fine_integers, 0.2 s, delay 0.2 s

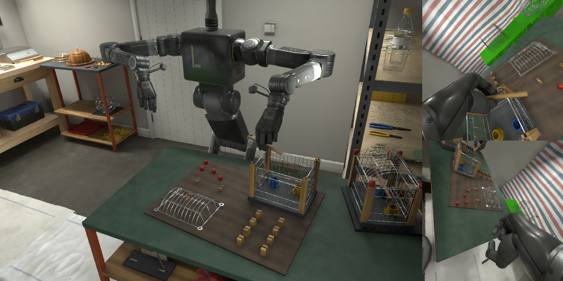R 398 -68 224, 0 0 -100, 61 79 0, 4, tips 17 33 106, 18 61 108, 6 43 74, -10 40 66, -22 39 59. L 453 483 214, 0 0 -100, -100 1 0, 0, tips 15 -43 123, 24 -50 125, 6 -50 124, -10 -41 57, -22 -41 52. Base. Camera 1352 854 757, -74 -48 -47, -53 85 -4
39836,-6809,22383,10211,29706,72,417,1749,3321,10595,1829,6147,10791,596,4329,7397,-986,4049,6618,-2175,3897,5949,45258,48319,21449,22122,-22301,-44,0,1503,-4254,12337,2407,-5046,12545,563,-5035,12441,-958,-4100,5721,-2157,-4128,5175,0,0,0

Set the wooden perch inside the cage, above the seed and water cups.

39826,-6823,22388,10209,29699,69,392,1754,3326,10595,1847,6052,10781,602,4336,7370,-987,4049,6621,-2156,3898,5962,43336,55498,17237,22160,-22319,-132,0,1613,-5098,12045,2207,-4446,12345,545,-4761,12332,-1058,-4200,5621,-2135,-4158,5141,14,26,2
